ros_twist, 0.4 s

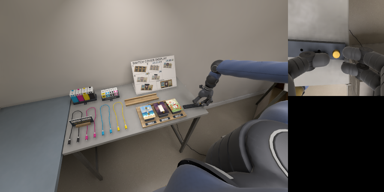R 463 -822 876, 1 0 -100, -38 -93 0, 20, tips 0 -22 159, 15 20 160, -15 20 160. Base. Head -32 43. Camera 123 -55 1635, 62 -38 -69, -53 -85 0

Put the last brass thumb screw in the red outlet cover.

twist: {linear: {x: 0.000, y: 0.000, z: 0.000}, angular: {x: 0.00, y: 0.00, z: 0.00}}
gripper: {position: 0.006}
thumb: {thumb_x: 0.000, thumb_y: 0.020, thumb_z: 0.000}
index: {index_x: 0.000, index_y: -0.020, index_z: 0.000}
middle: {middle_x: 0.000, middle_y: -0.018, middle_z: 0.000}
cmd_vel: {linear: {x: 0.000, y: 0.000}, angular: {z: 0.000}}
head: {pan: 0.00, tilt: 0.00}
